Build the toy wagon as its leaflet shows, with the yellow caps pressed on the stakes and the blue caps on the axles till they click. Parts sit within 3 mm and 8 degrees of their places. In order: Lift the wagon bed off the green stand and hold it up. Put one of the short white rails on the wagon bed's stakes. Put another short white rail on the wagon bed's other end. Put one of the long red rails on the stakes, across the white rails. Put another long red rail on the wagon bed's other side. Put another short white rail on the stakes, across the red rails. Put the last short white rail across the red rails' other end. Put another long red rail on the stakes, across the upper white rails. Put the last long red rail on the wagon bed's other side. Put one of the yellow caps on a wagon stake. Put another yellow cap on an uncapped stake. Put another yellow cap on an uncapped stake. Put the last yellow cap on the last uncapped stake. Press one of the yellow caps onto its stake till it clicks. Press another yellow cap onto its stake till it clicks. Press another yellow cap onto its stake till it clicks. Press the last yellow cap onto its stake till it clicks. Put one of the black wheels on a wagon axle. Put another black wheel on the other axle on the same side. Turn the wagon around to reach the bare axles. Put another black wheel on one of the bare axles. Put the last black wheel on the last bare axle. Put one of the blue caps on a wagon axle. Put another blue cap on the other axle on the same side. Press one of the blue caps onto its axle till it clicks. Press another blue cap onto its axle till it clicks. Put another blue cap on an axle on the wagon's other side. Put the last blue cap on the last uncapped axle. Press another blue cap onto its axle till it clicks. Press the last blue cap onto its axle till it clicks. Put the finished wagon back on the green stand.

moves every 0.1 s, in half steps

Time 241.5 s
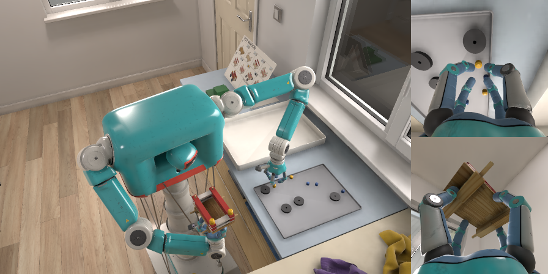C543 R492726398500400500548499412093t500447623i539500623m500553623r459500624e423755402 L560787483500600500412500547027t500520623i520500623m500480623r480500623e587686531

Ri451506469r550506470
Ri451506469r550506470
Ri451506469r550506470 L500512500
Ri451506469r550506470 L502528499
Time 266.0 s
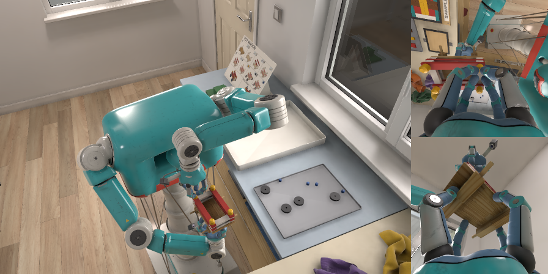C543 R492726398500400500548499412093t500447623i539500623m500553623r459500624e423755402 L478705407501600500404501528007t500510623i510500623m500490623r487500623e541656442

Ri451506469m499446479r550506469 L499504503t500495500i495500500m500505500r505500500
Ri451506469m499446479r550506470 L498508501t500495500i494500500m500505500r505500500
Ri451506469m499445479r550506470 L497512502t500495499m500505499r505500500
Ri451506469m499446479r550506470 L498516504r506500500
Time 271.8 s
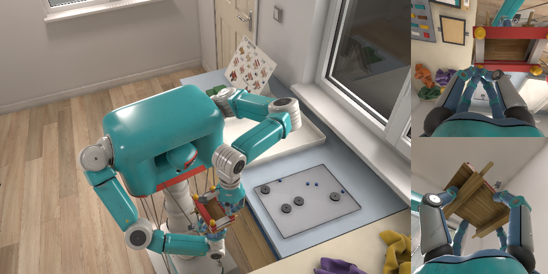C543 R492726398501400500548500412093t500447623i539500623m500553623r459500624e423756402 L505707390501600498404501528000t500506624i508500625m500495623r491500623e552662446

L499518503t500493496i487500493m500509495r510500495
hold
Lm500509496
hold
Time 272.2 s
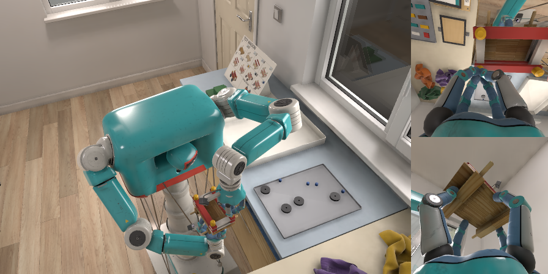C543 R492727398502400499548502412093t500447623i539500623m500553623r459500624e422756402 L506708390501600498404501528000t500506623i508500625m500495622r492500623e552663446

L497508502
L492490503
L486466500
L456466484
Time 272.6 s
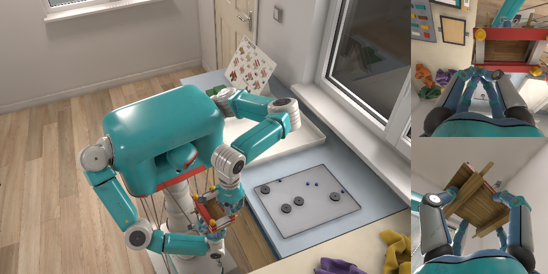C543 R492725398500400500548501412093t500447623i539500623m500553623r459500624e423756402 L504705390501600498404501528000t500506623i508500625m500495623r492500623e551661445

L425482466t500492496i485500492m500511494r511500494
L427502467
L454514478
L482516491
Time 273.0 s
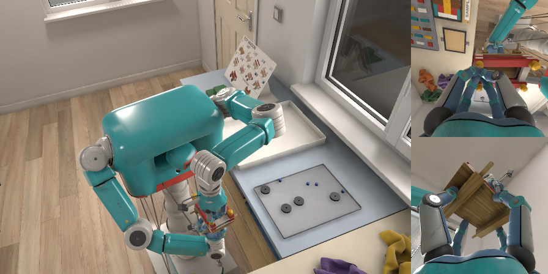C543 R492725398500400500548500412093t500447623i539500623m500553623r459500624e423755402 L491705383501600499404501528000t500506624i507500625m500495623r492500623e538662438

L493518497
L497518499t500493496i487500493m500509495r509500495
L498522501
L499518503
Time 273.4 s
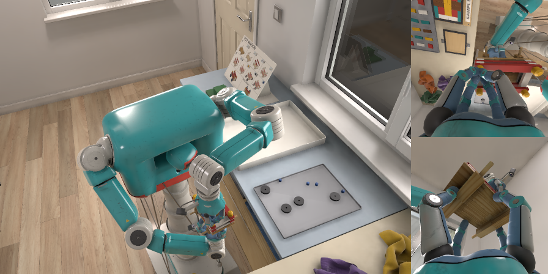C543 R492727398500400499548501412093t500447623i540500623m500553623r459500624e423756403 L491707382501600498404501528000t500506623i507500625m500495623r492500623e538663438

hold
hold
L502486506t500495497i489500494m500507496r508500496
L506462513502498499500t500506500i502500498m500495500r497500499
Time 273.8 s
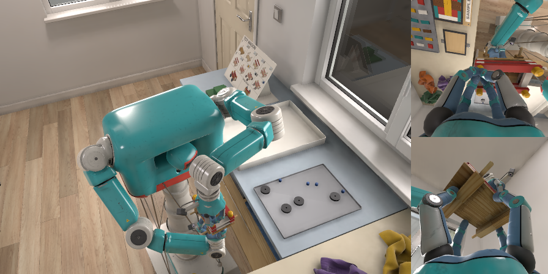C543 R492726398499400498548501412093t500447623i539500623m500553623r459500624e424756403 L491707382501600498404501528000t500506623i507500625m500495623r492500623e537663438

L529456541500484500500t500519500i519500499m500479501r481500500e537468531
L558464572500470500500t500527500i526500499m500472501r475500500
L576480593500462500500m500475500
L579492597501460502500r486500500
